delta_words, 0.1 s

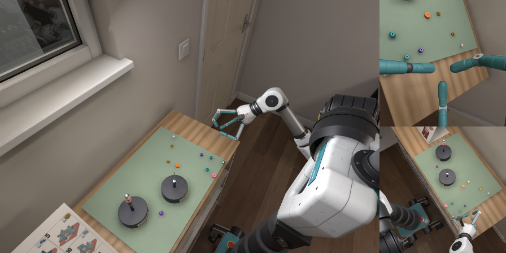R 148 751 643, -69 73 2, -19 -21 96, 27, tips 0 -20 167, 17 10 167, -17 10 167. Camera 1763, 3 75 66, 100 -4 0

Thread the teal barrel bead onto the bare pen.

R left 2 down 56 near 34 tipaway 4 ccw 1 tipright 8 open 1t500500500i500500500m500500500
